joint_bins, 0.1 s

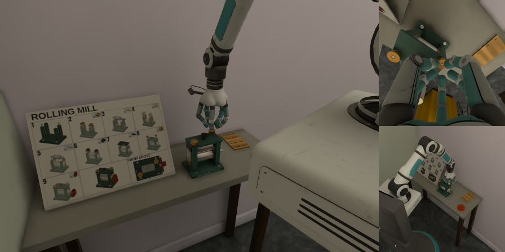R joints 16 48 100 0 32 107, 579 -153 975, 0 0 -100, -55 -83 0, 25, tips 0 -22 145, 20 -6 144, 12 16 144, -12 16 144, -19 -6 144. Torso joints 870. Base. Camera 45 405 1364, 68 -57 -46, -64 -77 0

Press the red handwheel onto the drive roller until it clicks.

128 127 128 128 128 128 65 128 128 128 128 128 128 128 128 128 128 128 128 128 128 128 128 128 128 128
